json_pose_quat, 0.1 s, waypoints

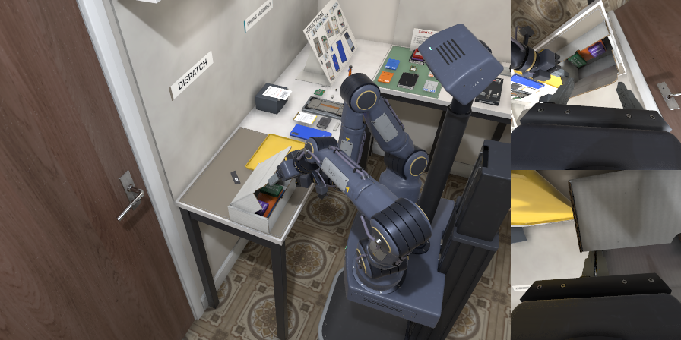R 457 -88 99, 98 -9 -18, 9 100 3, 2. L 384 86 245, 54 -20 -82, 57 80 18, 82. Base. Camera 60 906 1137, 33 -64 -70, -92 -39 -7
{"right": {"position": [0.457, -0.088, 0.099], "rotation": [0.641, 0.046, 0.766, -0.019], "gripper": 0.002}, "left": {"position": [0.384, 0.086, 0.245], "rotation": [0.303, 0.318, 0.898, -0.005], "gripper": 0.082}, "base": [0.000, 0.000, 0.000]}

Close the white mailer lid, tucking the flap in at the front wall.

{"right": {"position": [0.457, -0.087, 0.099], "rotation": [0.637, 0.047, 0.769, -0.021], "gripper": 0.000}, "left": {"position": [0.386, 0.082, 0.260], "rotation": [0.247, 0.389, 0.888, -0.014]}}
